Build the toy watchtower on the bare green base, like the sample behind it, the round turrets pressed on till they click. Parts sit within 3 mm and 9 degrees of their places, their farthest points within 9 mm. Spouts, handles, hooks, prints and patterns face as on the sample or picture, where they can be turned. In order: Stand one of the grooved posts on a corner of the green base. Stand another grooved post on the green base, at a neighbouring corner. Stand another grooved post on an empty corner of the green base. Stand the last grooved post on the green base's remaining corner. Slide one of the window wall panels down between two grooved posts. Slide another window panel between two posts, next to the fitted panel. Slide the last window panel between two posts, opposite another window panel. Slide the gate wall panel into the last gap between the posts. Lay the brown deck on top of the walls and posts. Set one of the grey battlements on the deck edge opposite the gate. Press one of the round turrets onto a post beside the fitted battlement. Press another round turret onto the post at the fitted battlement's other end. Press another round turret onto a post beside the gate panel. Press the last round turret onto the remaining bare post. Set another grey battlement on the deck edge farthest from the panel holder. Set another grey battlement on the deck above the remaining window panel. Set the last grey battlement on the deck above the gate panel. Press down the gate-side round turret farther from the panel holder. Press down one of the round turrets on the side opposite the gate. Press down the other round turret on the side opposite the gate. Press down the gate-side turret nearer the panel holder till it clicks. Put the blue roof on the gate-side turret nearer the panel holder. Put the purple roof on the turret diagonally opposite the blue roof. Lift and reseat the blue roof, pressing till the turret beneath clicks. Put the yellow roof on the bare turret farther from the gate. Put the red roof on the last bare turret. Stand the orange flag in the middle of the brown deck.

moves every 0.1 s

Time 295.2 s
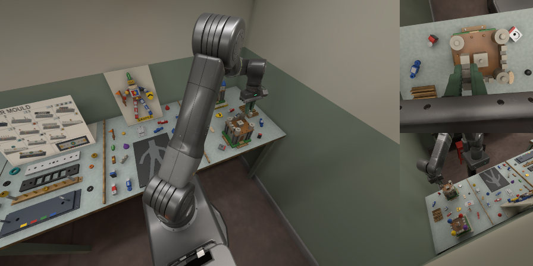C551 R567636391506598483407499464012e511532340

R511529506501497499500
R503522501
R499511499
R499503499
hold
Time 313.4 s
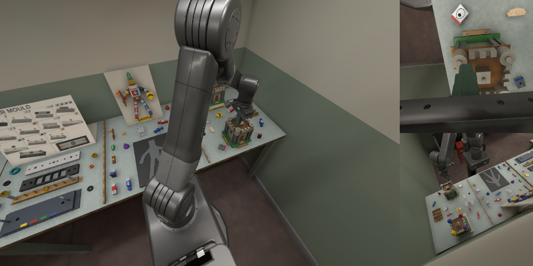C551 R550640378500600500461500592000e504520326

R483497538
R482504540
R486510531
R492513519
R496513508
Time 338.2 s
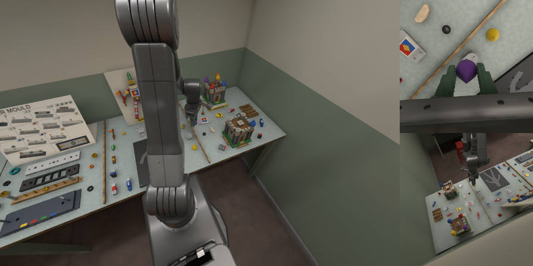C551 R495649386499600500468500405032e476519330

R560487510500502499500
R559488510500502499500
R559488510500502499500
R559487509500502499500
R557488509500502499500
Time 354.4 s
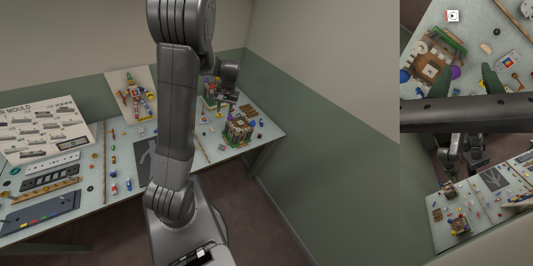C551 R528631389501600501408501538047e491516324

R438499507
R438498507
R439498507
R445499506
R454499505
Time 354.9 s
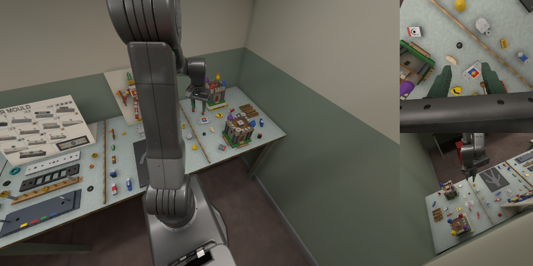C551 R496631393502600500408501538047e478514322

R465499504
R476499503
R488499501
hold
hold
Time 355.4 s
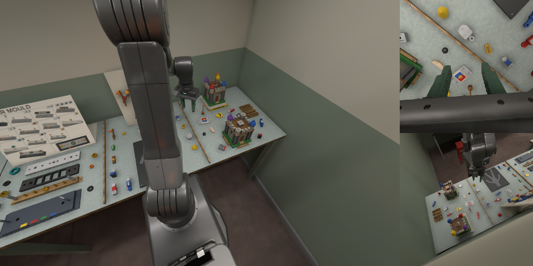C551 R484631394501600500408501538047e474515322

hold
hold
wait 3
B500498500
B500492500
R501500500 B500483500
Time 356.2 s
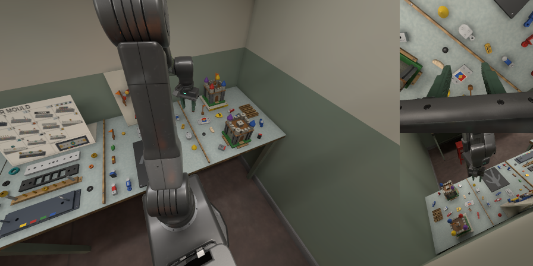C551 R485630394501600501408501538047e474515322

B500473500
B500464500
B500456500
B499450500
B499445500
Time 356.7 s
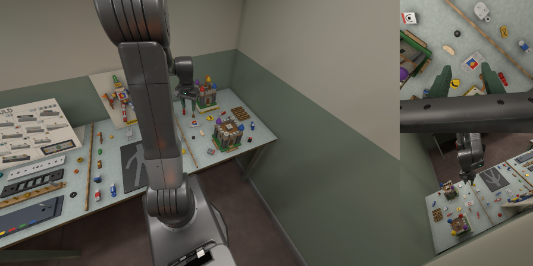C551 R485631394501600500408501538047e474515322

B500440500
B500435499
B499433499
B499432500
B500432500
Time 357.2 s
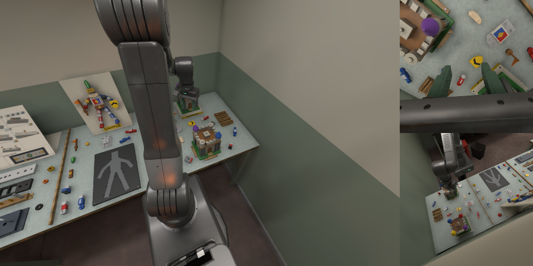C551 R485631394501600500408501538047e474515322

B500433500
B500435500
B500438500
B499443500
B499450500
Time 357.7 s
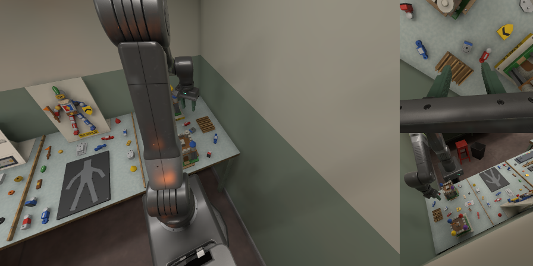C551 R484631394501600500408501538047e473515322

B500457500
B500464500
B500472500
B500481500
B500490500
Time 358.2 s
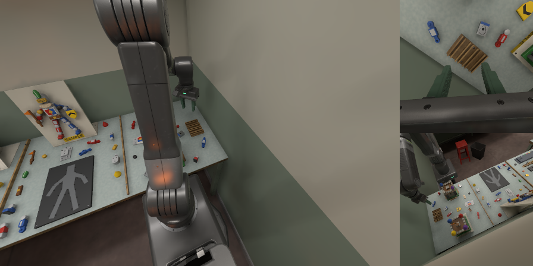C551 R484631394501600500408501538047e473515322

hold
hold
hold
hold
hold
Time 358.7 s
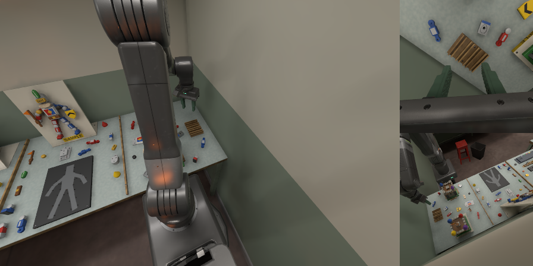C551 R485631394501600500408501538047e474515322

hold
hold
R492501496500497500506
R483504494500493500500
R473507491500489500500
R465509488500485500500
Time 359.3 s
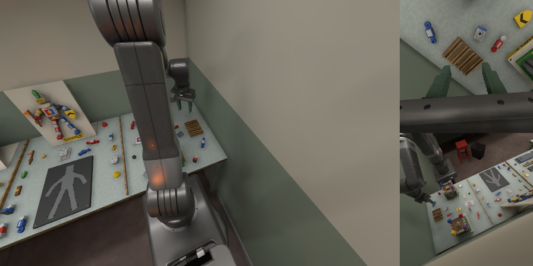C551 R478633392501600500404501529053e471514321

R456511484500481500500
R450513482500479500500
R447515481500478501500
R447516479500477501500
R448516477500477501500
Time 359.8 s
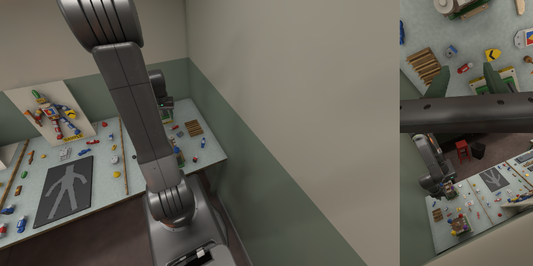C551 R451640383501600501401501489053e460515319

R449516475500477501500
R451517472500476500500
R453517469500476500500
R455518466499477501500
R457519464499477501500
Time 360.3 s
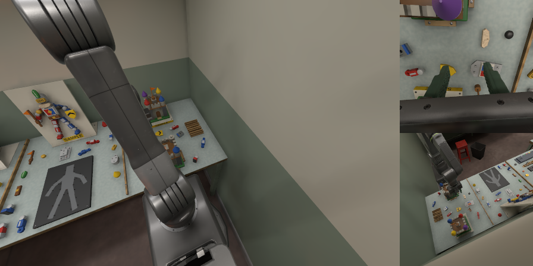C551 R424650367501600501415501447053e446517316

R460519461499477501500
R462519459500477501500
R465519457500477501500
R466519455499477500500
R468520455499478500500
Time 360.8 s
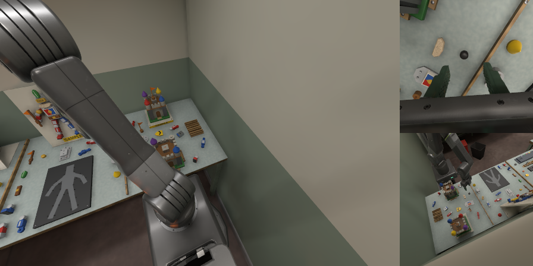C551 R404661344501600500446501416053e430521308

R470519456500479501500
R474517461500481501500
R478514467499484501500
R484510475499488500500
R489507483499492500500
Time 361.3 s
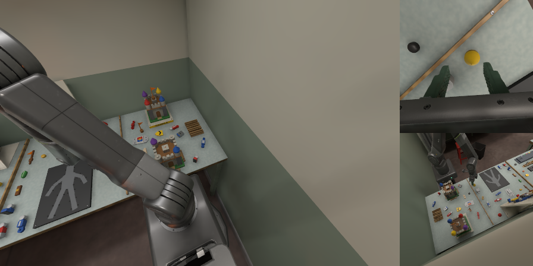C551 R390670325501600500477500403053e417526299

R495503492500496501500
R499500498500499501500
hold
R501500500
R501501500
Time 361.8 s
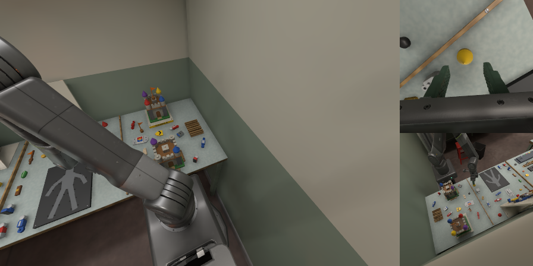C551 R389671323500600500480500402053e416527298

R501508501
R502516501
R502524501
R502527501
R501523501
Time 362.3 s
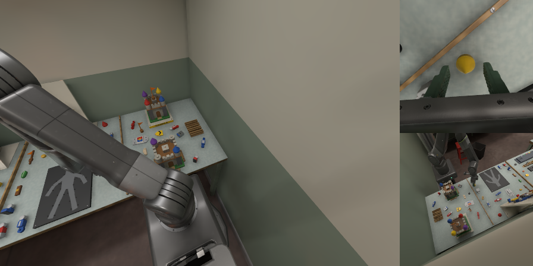C551 R389681323500600500480500402053e408534300

R501515500
R502507500
hold
hold
R500499499500500500468
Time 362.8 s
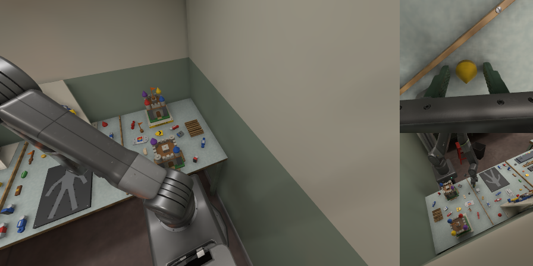C551 R389685323500600500480500402053e404538302

hold
R501499500
hold
hold
hold
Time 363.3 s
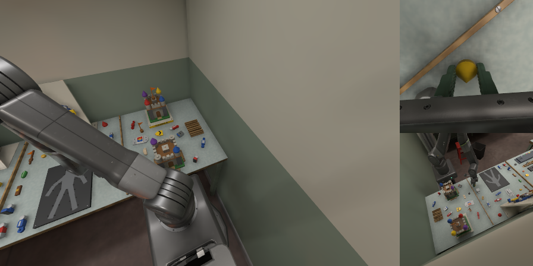C551 R389685323500600500480500402032e404538302

hold
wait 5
R501490500
R501480500
R502470500
R501462500
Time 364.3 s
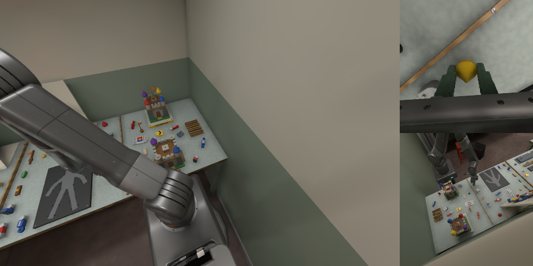C551 R389677323500600500480500402032e411532300

R501457500
R501455500
R503454502
R508454504
R517456508500501500500
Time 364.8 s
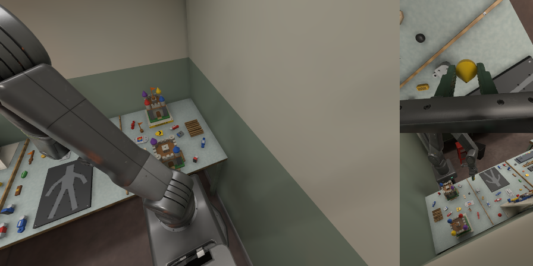C551 R391653325500600500480500402032e432517294

R527460512500502500500
R539469518500503500500
R548477523500504499500
R553484526500504499500
R555489528500504499500
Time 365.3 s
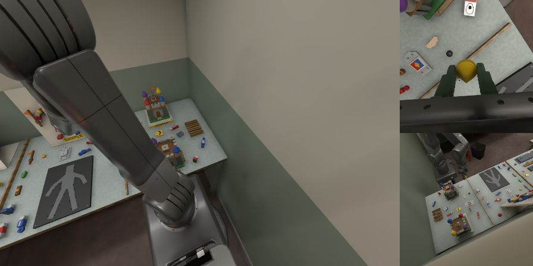C551 R412637335500600499475499403032e455508292

R556491528501505499500
R556490528501505499500
R556490528501504499500
R556492528500504499500
R555496527500504499500
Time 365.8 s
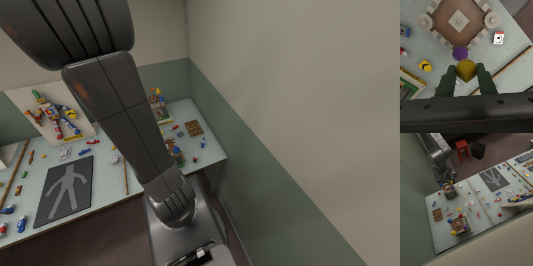C551 R442631350499600499466499406032e468506291

R553502526501504499500
R543515521501503499500
R530526516500502499500
R516527509500501499500
R506522503
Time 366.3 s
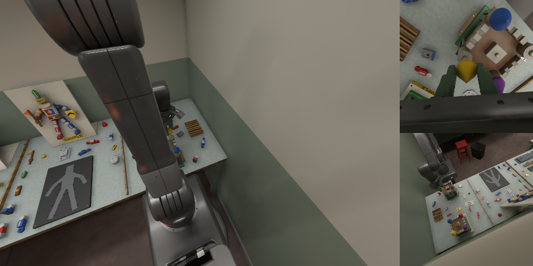C551 R462640360500600499462499408032e467509303

R501512500
hold
hold
hold
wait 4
R500505499
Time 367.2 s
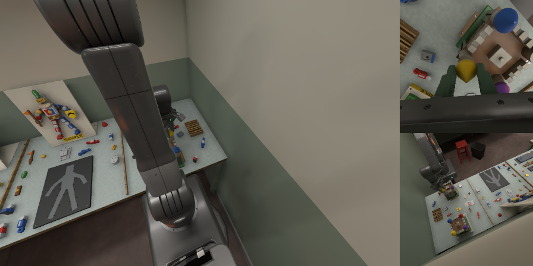C551 R462643360500600500462500408032e466509306

R500510499
R500511500
R500509499
R501508499
R500507499
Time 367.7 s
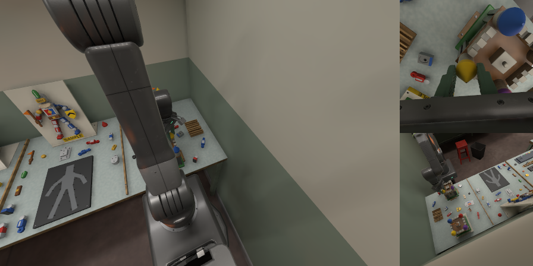C551 R462648360500600500462500408032e464511311

hold
R500502499
hold
hold
R500500500
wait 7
R500500500500500500516
hold
hold
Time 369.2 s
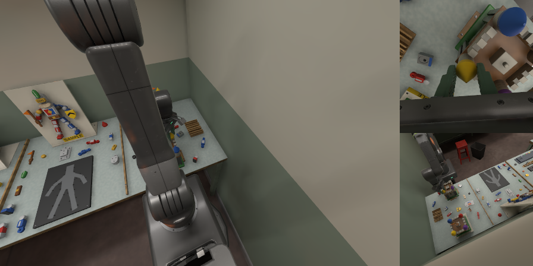C551 R462648360500600499462500408032e464511311

hold
hold
hold
R500498499
R500492498
R500483498
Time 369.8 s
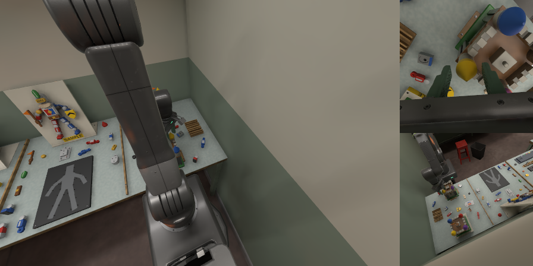C551 R462647360500600499462500408048e465511310

R500472499
R495467501
R479476508501500502500
R463490516501499503506
R452504521501498503500
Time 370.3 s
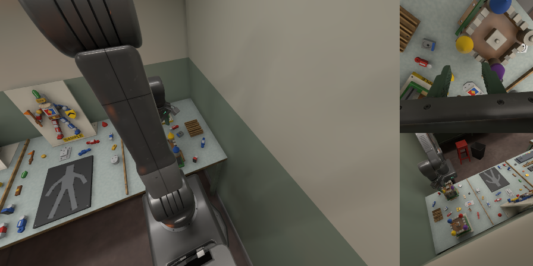C551 R453635364498600501462500407048e466508302

R447513522502497504500
R446517522502497504500
R446516523502498505500
R446516523501498505500
R447516522502497505500
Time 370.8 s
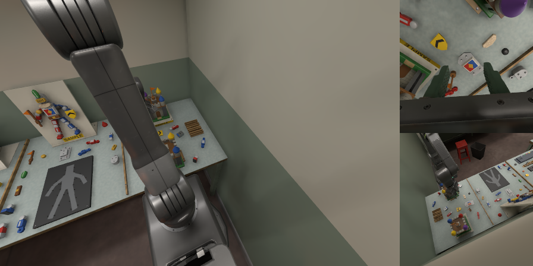C551 R424643376491600503467500406054e451516316

R447516522502497505500
R447516522502498505500
R446516523502498504500
R446516523502498504500
R447516522501498505500
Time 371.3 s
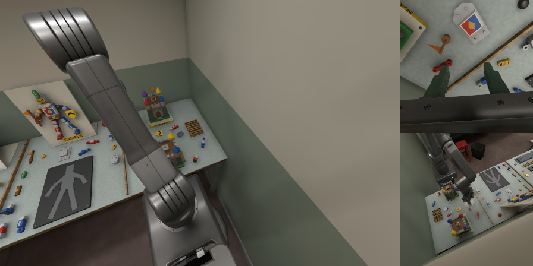C551 R394652388484599505471500404054e434528327

R447516522501497505500
R447515523502497505500
R447515523502498505500
R448515522501498505500
R447516522501498505500
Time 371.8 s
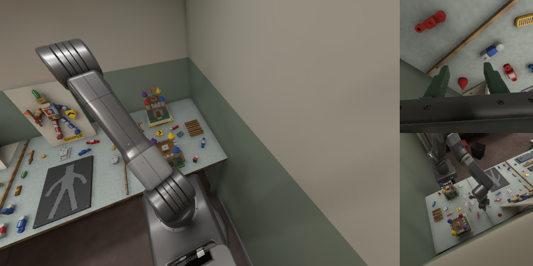C551 R365661400476597506476500403054e418545336

R448516523502498505500
R450515522502498505500
R456513519501498505500
R464510516501498504500
R473507512
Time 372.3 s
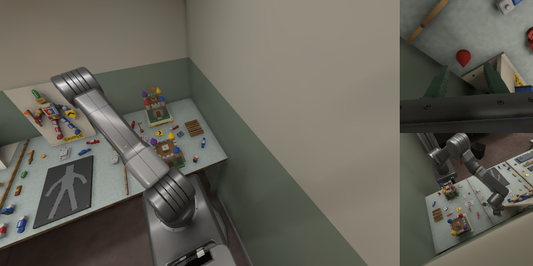C551 R339669411468595506479500402054e406566343

R482505508501499502500
R492502504
hold
hold
hold
hold
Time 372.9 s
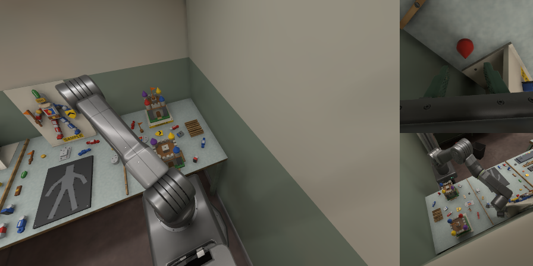C551 R334670413467594507480500402054e404571344

hold
R502498500
hold
hold
R502500499
R502507500
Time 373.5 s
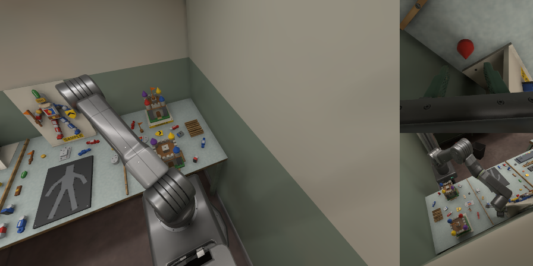C551 R334670413467594507480500402054e404571344

R502516500
R501524500
R501526500
R501521499
R502514499
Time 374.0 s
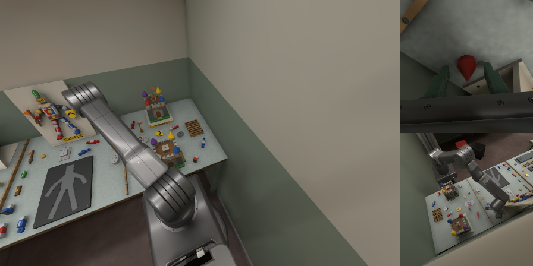C551 R335683414467594507480500402054e402578346

R501506499
hold
R501499499
R501499500500500500468
R501499500
hold
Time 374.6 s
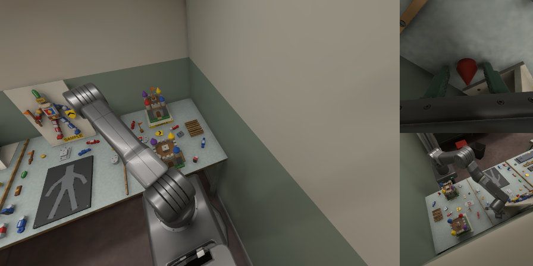C551 R334684414467594507480500402054e401579346

hold
hold
hold
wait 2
R501490499
R502480499
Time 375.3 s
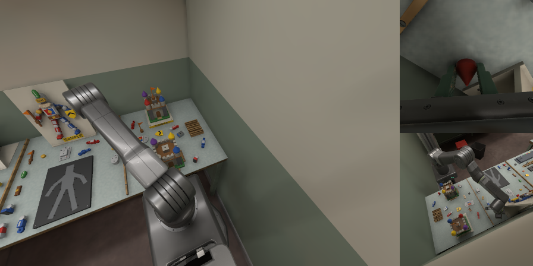C551 R335683414467594507480500402033e402578346

R504469496
R509464490
R520469475500501500500
R531478460500502500500
R537483453500503500500
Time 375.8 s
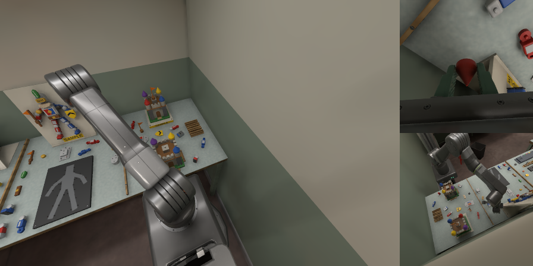C551 R342668403466594508479500402033e408558338

R539485453
R538487453499502500500
R538487453499502500500
R540486454500502499500
R542486455500503499500
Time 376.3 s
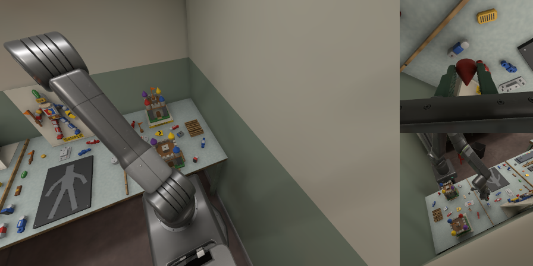C551 R363660378467594509474500403033e420534324

R543486457
R545486460499502500500
R548486463499503500500
R549486465
R551486467500502499500
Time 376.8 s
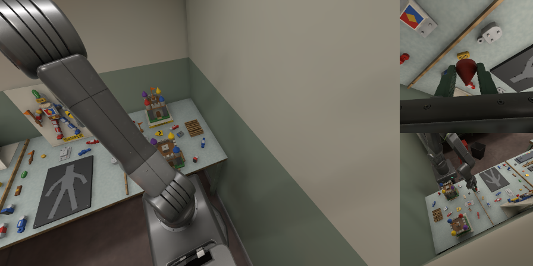C551 R388653356467594510470500405033e436519310

R553486470500503499500
R554486473500503500500
R555487475500502500500
R556487477499502499500
R557487479499502499500
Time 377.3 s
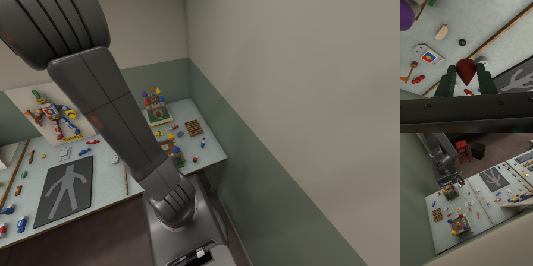C551 R418645342468594512465500406033e458508295

R556487480500503500500
R555487480
R549489482500502499500
R540493486
R527502491500501499500
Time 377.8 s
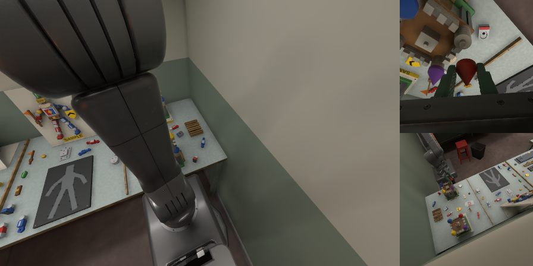C551 R445639332468594513462500408033e479505277

R515508496
R506507500
hold
hold
hold
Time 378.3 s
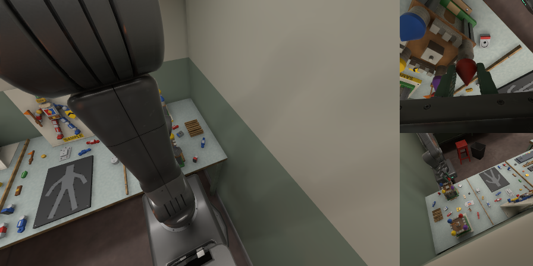C551 R449642330469594513461500408033e478505278

hold
R499500500
R498501501
hold
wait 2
R501505499
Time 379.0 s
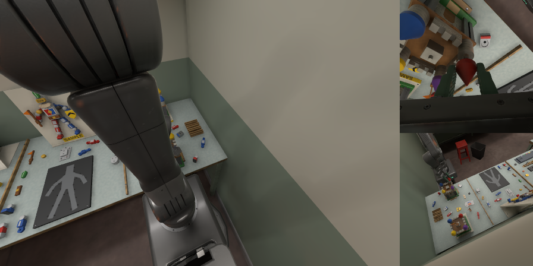C551 R449642330469594513461500408033e478505278

R502510499
R501511500
R501509500
R500508500
R500507500
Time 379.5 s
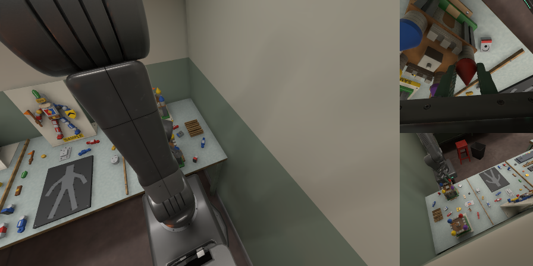C551 R449647330469594514461500408033e473506286

hold
hold
R500500500
hold
hold
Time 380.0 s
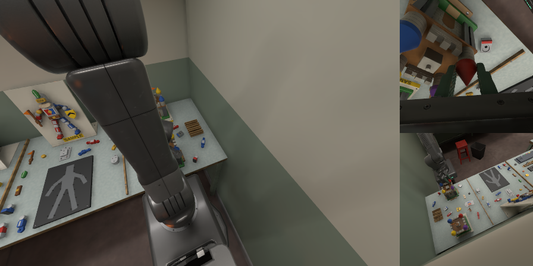C551 R449647330469594513461500408033e473506287

hold
R500500500500500500515
hold
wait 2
R500499500
R500494500
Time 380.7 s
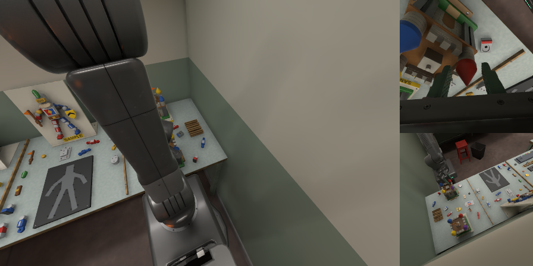C551 R449647330469594513461500408048e473506287

R500486500
R499474500
R498464501499501500500
R494461509499507499500
R488465521499514497500
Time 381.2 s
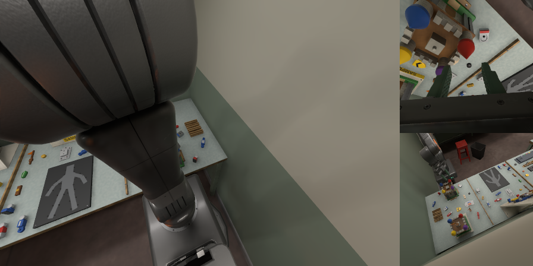C551 R448632332470594514457500410048e485506267

R480482533498522496500
R474502541497528496494
R470515545495531496500
R470518545495531497500
R472518543495531497500
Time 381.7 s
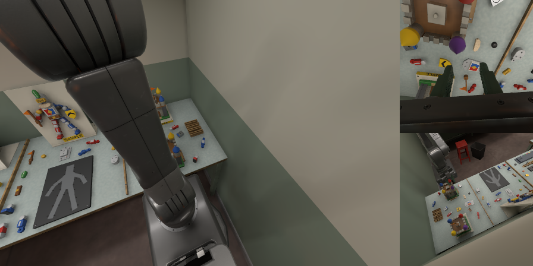C551 R435632353487597518419500442042e470506287

R472518542495532498500
R472518542495532498500
R472518542495531499500
R472518542495531500500
R472518542494531500500
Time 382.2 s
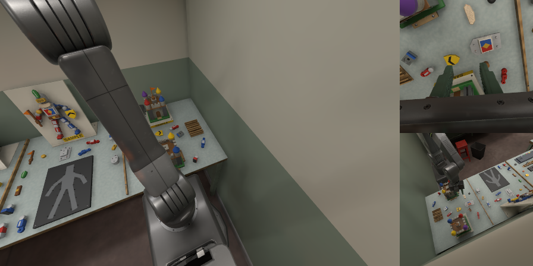C551 R419642376500599512400500498042e447516314

R471517541494531501500
R471517540495530502500
R475520535496526502500
R479524529496522503500
R487523518498514502500
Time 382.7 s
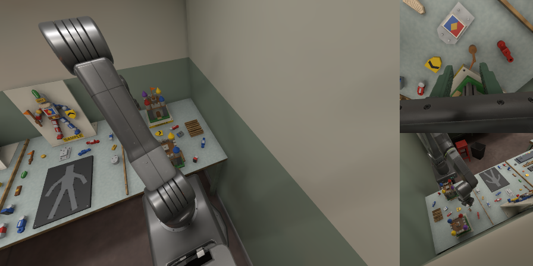C551 R404654397501600500412501548042e433533334

R494519508500506501500
R499511502500502501500
hold
R501500499
hold
